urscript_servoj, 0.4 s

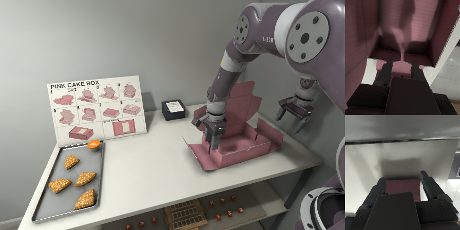R joints 7 44 37 72 -1 19 76, 515 -250 963, 14 -3 -99, -98 -13 -13, 84. L joints -8 57 23 70 0 30 -80, 520 127 940, 0 0 -100, -100 -5 0, 45. Torso joints 879. Base. Camera 33 424 1418, 82 -22 -53, -26 -96 -1
servoj([0.1301, 0.7614, 0.6417, 1.2616, -0.0236, 0.3353, 1.3327]) # right
rq_move(26) # right
servoj([-0.1329, 1.0004, 0.3981, 1.2175, 0.0042, 0.5199, -1.3950]) # left
rq_move(133) # left
set_torso([0.879])
set_base([0.000, 0.000, 0.0000])

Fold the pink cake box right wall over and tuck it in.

servoj([0.0982, 1.0807, 0.5313, 1.0136, -0.0251, 0.5082, 1.3818]) # right
servoj([-0.1331, 1.0183, 0.3997, 1.2074, 0.0042, 0.5157, -1.3950]) # left
rq_move(130) # left
set_base([0.000, 0.000, -0.0001])
